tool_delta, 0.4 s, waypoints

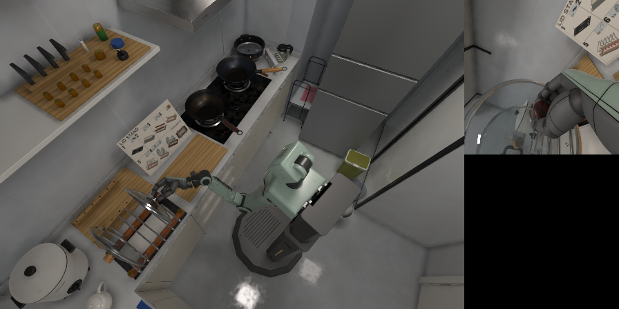R -420 1076 378, -58 -15 -80, -82 15 56, 26, tips 19 32 149, 31 76 150, 8 77 149, -14 52 68. Base. Camera 2106, -3 87 50, 100 3 0

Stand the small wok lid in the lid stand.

R469504499500498500485t506535488i497482494m500484494r500500500
